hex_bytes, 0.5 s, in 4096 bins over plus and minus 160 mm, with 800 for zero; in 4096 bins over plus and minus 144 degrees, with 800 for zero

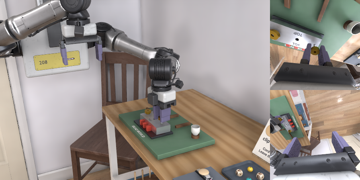R -172 203 894, 0 100 0, -93 0 -36, 94. L 74 439 955, 0 100 -1, 56 -1 -83, 24. Camera 527, -2 33 94, 100 5 0

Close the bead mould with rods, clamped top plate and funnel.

8008008008008008000008008138298007FE7F9DB6
